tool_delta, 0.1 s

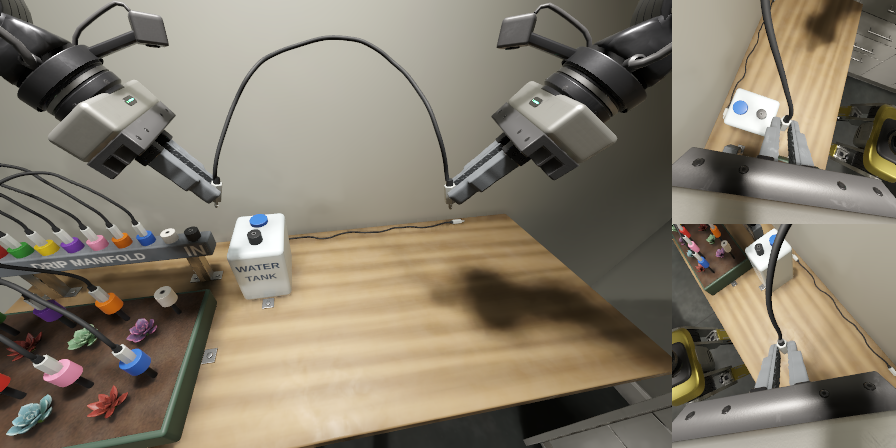R 159 158 258, -51 85 14, 25 0 97, 12. L -164 156 258, 51 85 14, 26 0 -97, 12. Base. Head 0 40. Camera 441, 0 64 77, 100 0 0

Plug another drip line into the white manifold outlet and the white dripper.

R500500500500500500488 L499501499500500500488 B500500568 E500500
